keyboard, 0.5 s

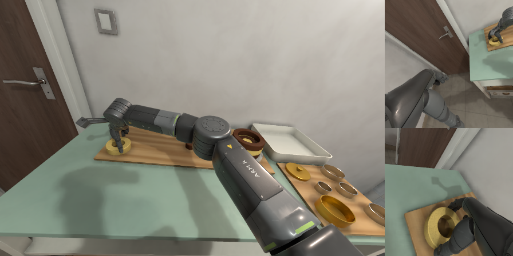R -285 402 467, 0 100 0, -58 0 81, 93, tips 15 -9 123, 24 98 125, 7 98 125, -9 40 66, -22 39 60. L -439 67 -49, 0 100 0, 52 0 -85, 96, tips 15 12 123, 21 -106 124, 4 -106 125, -13 -107 122, -28 -104 102. Base. Head -32 21. Camera 443, 6 52 85, 99 -12 0

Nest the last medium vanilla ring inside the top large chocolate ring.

R> d5 r23 w1 e1 x17 thumb 0 6 1 index 0 -1 0 ring 0 0 -5 little 0 0 -5
